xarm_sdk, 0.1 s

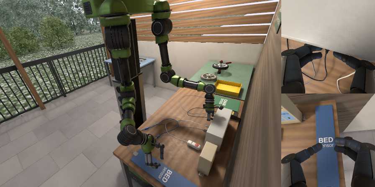R 414 -379 926, 59 -1 -81, -2 -100 0, 26, tips 0 -22 129, 12 21 131, -12 21 131. L 519 182 857, 15 20 -97, 11 -98 -18, 24, tips 0 21 128, 12 -21 131, -12 -21 131. Base. Camera 634 -726 1574, -57 65 -50, 78 61 -9
right.set_servo_cartesian([413.7, -378.7, 926.1, 180.0, -36.2, -1.2])
right.set_gripper_position(174)
right.move_thumb(0.0, -21.7, 129.3)
right.move_index(11.5, 21.3, 130.6)
right.move_middle(-11.5, 21.3, 130.9)
left.set_servo_cartesian([519.3, 182.1, 856.7, -169.2, -9.8, 4.6])
left.set_gripper_position(163)
left.move_thumb(0.0, 20.5, 128.1)
left.move_index(11.5, -20.5, 130.7)
left.move_middle(-11.5, -21.1, 130.7)
base.move(0.0, 0.0, 0.0)

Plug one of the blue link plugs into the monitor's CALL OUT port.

right.set_servo_cartesian([413.2, -378.9, 926.3, 180.0, -36.2, -1.2])
right.set_gripper_position(177)
right.move_thumb(0.0, -22.3, 128.9)
right.move_index(11.5, 22.1, 130.5)
right.move_middle(-11.5, 22.1, 130.6)
left.set_servo_cartesian([477.1, 152.7, 877.3, -173.1, -12.6, -7.2])
left.set_gripper_position(181)
left.move_thumb(0.0, 22.4, 128.4)
left.move_index(11.5, -21.9, 130.5)
left.move_middle(-11.5, -21.4, 130.5)
base.move(0.1, 0.0, 0.0)
